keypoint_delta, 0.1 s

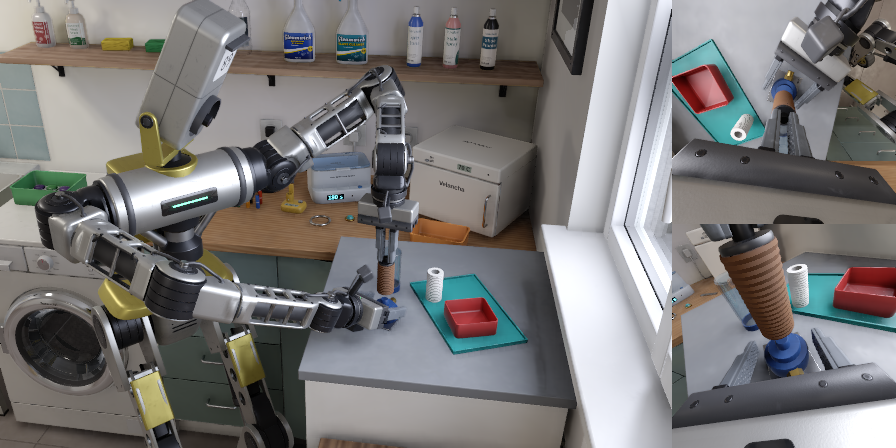R 103 818 1194, 61 38 69, 75 0 -66, 74. L 102 697 1193, 0 100 -1, -93 0 38, 11. Base. Camera 851, 0 46 89, 100 0 0

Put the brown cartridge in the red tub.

R500476500505485504505485504 L500500500510500496489500504 B500500500
